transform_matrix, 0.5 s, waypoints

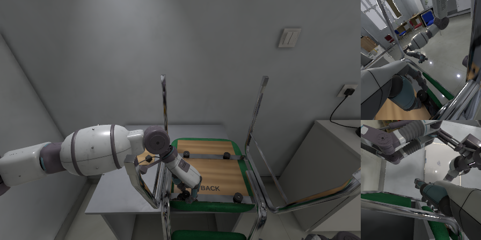R 441 -319 697, 62 69 -37, -61 72 33, 0, tips 83 118 98, 33 101 130, 7 105 137. L 533 -19 839, -1 1 -100, 34 94 0, 2, tips 4 -42 153, 41 -73 154, 9 -55 87. Base. Head 0 35. Camera 226 1 1399, 81 0 -58, 0 -100 0
right matrix: -0.496 -0.610 0.617 0.441 -0.022 0.720 0.694 -0.319 -0.868 0.331 -0.370 0.697; gripper: 0.000; thumb: 0.083 0.118 0.098; index: 0.033 0.101 0.130; middle: 0.007 0.105 0.137
left matrix: -0.940 0.342 -0.008 0.533 0.342 0.940 0.006 -0.019 0.009 0.003 -1.000 0.839; gripper: 0.002; thumb: 0.004 -0.042 0.153; index: 0.041 -0.073 0.154; middle: 0.009 -0.055 0.087
base: 0.000 0.000 0.000
head: 0.001 0.619

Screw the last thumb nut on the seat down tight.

right matrix: -0.496 -0.610 0.617 0.441 -0.021 0.719 0.694 -0.319 -0.868 0.332 -0.370 0.696; thumb: 0.084 0.118 0.099
left matrix: -0.939 0.343 -0.010 0.533 0.343 0.939 0.005 -0.021 0.011 0.001 -1.000 0.838; gripper: 0.018; thumb: 0.018 -0.031 0.153; index: 0.027 -0.085 0.154
